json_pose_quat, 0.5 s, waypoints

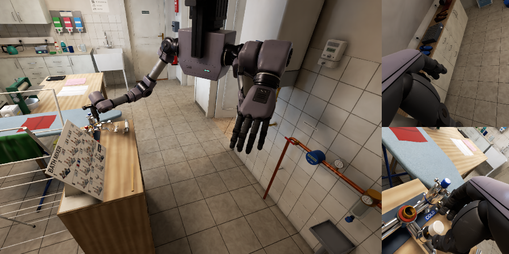R 428 -602 153, -1 -4 -100, -35 -94 4, 34, tips 15 22 124, 23 72 126, 5 71 125, -11 40 66, -27 38 59. L 593 425 530, 0 0 -100, -100 0 0, 96, tips 15 12 123, 26 -105 124, 5 -106 125, -16 -106 122, -40 -102 103. Base. Camera 1024 500 831, -72 -41 -57, -51 86 3
{"right": {"position": [0.428, -0.602, 0.153], "rotation": [0.019, 0.984, -0.176, -0.002], "gripper": 0.034, "thumb": [0.015, 0.022, 0.124], "index": [0.023, 0.072, 0.126], "middle": [0.005, 0.071, 0.125], "ring": [-0.011, 0.040, 0.066], "little": [-0.027, 0.038, 0.059]}, "left": {"position": [0.593, 0.425, 0.530], "rotation": [0.000, 0.707, -0.707, 0.000], "gripper": 0.096, "thumb": [0.015, 0.012, 0.123], "index": [0.026, -0.105, 0.124], "middle": [0.005, -0.106, 0.125], "ring": [-0.016, -0.106, 0.122], "little": [-0.040, -0.102, 0.103]}, "base": [0.000, 0.000, 0.000]}

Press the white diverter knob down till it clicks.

{"right": {"position": [0.428, -0.603, 0.133], "rotation": [0.020, 0.984, -0.176, -0.002], "gripper": 0.035, "thumb": [0.015, 0.021, 0.124]}}
